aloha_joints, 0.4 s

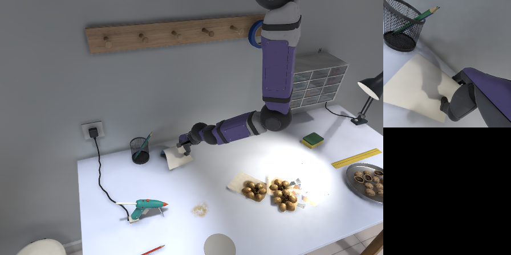R joints 9 -19 79 26 -30 21, 251 -136 24, -2 2 -100, 64 -76 -2, 18, tips 17 39 116, 21 68 122, 4 76 122, -12 78 120, -28 80 107. Torso joints 491. Base. Camera 10 738 904, 19 -76 -63, -96 -27 4
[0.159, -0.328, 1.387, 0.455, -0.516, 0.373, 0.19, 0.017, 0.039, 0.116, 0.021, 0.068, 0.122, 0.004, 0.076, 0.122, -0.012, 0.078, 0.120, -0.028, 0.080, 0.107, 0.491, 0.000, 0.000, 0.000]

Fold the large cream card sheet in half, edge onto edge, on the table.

[0.155, -0.350, 1.455, 0.469, -0.560, 0.352, 0.00, 0.018, 0.052, 0.112, 0.021, 0.053, 0.119, 0.004, 0.062, 0.120, -0.012, 0.064, 0.120, -0.027, 0.067, 0.107, 0.492, 0.000, 0.000, 0.000]
